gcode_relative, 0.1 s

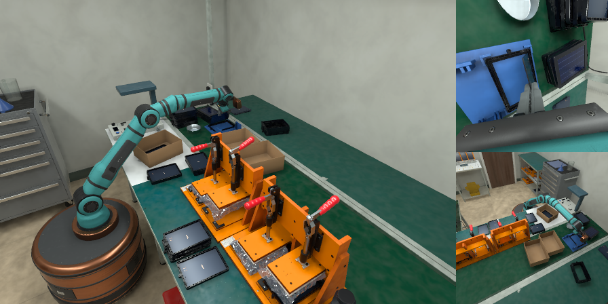R 1046 197 122, 4 50 -87, -4 87 49, 2. Base. Camera 168 -1445 967, 42 73 -54, 86 -51 -1

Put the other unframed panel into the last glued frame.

G91 G1 X-0.2 Y-0.2 Z-0.4 A0.0 B0.0 C0.0 S0.2
